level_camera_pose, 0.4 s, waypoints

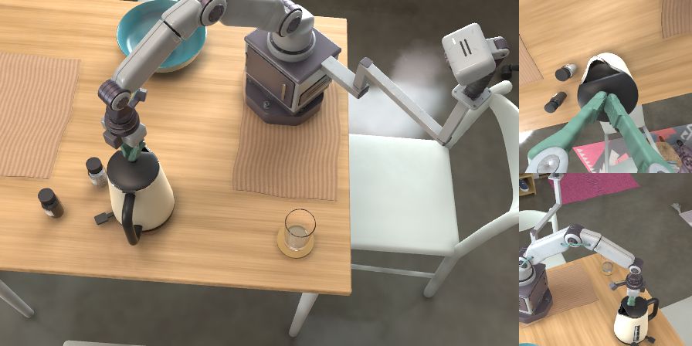R -231 1109 646, 0 100 1, 82 0 -57, 0. Camera 1351, 4 88 48, 100 -5 0
R442777412500600501582500443000

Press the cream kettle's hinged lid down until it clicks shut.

R443759411500600500582500443051
